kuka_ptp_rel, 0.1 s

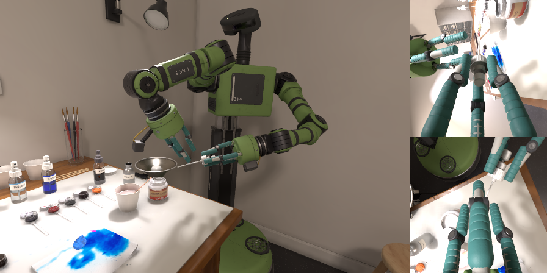R joints 104 -4 117 75 69 105 -25, 453 -319 160, -25 52 -81, 65 71 26, 35. L joints 56 2 -73 70 116 -35 46, 461 -258 141, -7 -97 -25, -37 25 -89, 25. Torso joints 670. Camera 1050 -419 353, -94 24 -23, 24 97 5

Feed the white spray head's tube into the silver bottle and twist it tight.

R: PTP_REL {A1 0.35, A2 1.39, A3 1.61, A4 4.27, A5 -0.34, A6 0.64, A7 1.22}
L: PTP_REL {A1 0.44, A2 0.45, A3 -0.58, A4 0.85, A5 -0.43, A6 0.62, A7 1.28}
L: GRIP(0.0)
